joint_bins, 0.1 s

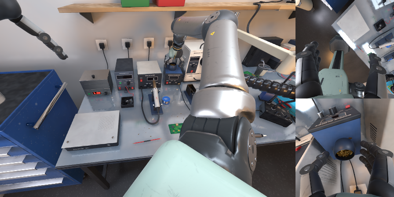R joints -34 120 -3 54 -51 30 55, 473 -830 147, 21 -28 -94, 88 47 6, 81, tips 0 -51 145, 23 47 147, 0 48 147, -23 47 146. L joints 162 -15 -138 68 -30 88 -76, 477 -95 436, 0 0 -100, 0 -100 0, 126, tips 0 76 145, 23 -74 147, 0 -74 147, -23 -74 147. Torso joints 628. Camera 106 -70 561, 46 -57 -68, -78 -62 0

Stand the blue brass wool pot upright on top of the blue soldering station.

148 129 122 140 118 122 126 162 128 128 128 128 128 128 128 128 128 128 128 128 128 128 128 128 128 128 128 255 128 128 128 128 128 128 128 128 128 128 128 128 128
